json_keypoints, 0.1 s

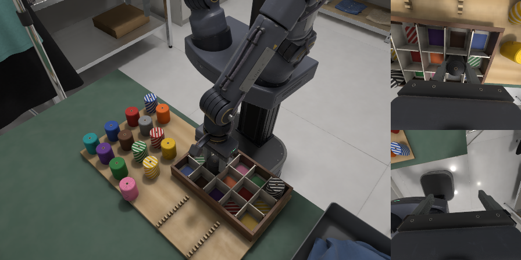R 281 -301 261, 0 0 -100, 0 -100 0, 110. L 447 277 72, 0 0 -100, 8 -100 0, 44. Base. Camera 806 611 780, -43 -49 -76, -75 66 -1
{"right": {"points": [281.3, -300.7, 381.0, 281.1, -235.7, 261.0, 281.1, -365.7, 261.0]}, "left": {"points": [446.7, 276.8, 191.7, 449.7, 244.8, 71.7, 444.5, 308.8, 71.7]}, "base": [0.0, 0.0, 0.000]}

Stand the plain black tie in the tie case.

{"right": {"points": [281.3, -300.6, 380.9, 281.2, -235.7, 260.9, 281.2, -365.7, 261.0]}, "left": {"points": [446.3, 276.9, 191.6, 449.9, 238.7, 71.6, 443.7, 315.2, 71.6]}}
